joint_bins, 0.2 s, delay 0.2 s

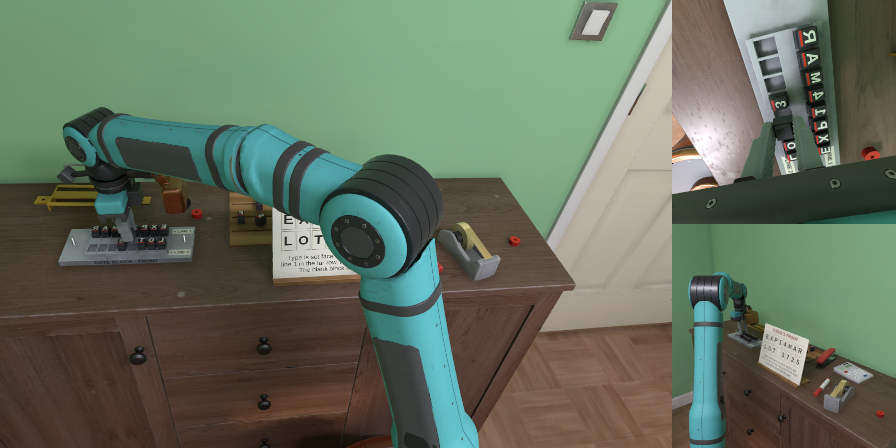R joints -56 17 89 -4 75 141, 497 618 68, 5 -4 -100, 99 10 4, 21. Camera -249 284 745, 76 -9 -64, -4 -99 9

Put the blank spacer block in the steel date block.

128 128 130 128 126 128 0
